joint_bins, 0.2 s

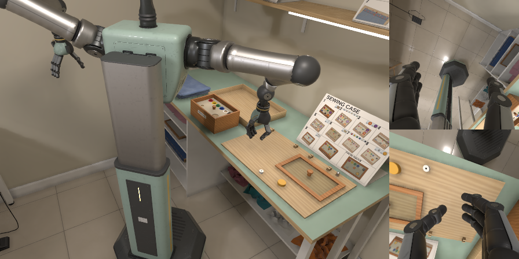R joints 77 112 -109 133 -63 -17 40, 206 -470 147, 1 1 -100, 40 92 1, 29, tips 0 -24 144, 23 23 147, 0 23 146, -23 22 146. L joints 43 138 -52 135 -67 24 -101, 198 526 370, 1 0 -100, 90 -43 1, 126, tips 0 76 145, 23 -74 147, 0 -74 147, -23 -74 147. Torso joints 858. Base. Camera -931 -437 917, 80 20 -56, 26 -97 2

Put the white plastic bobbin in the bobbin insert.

131 155 109 123 144 126 90 59 128 128 128 128 128 128 128 128 128 128 128 128 128 127 127 128 129 126 128 255 128 128 128 128 128 128 128 128 128 128 128 128 130 128 128 128
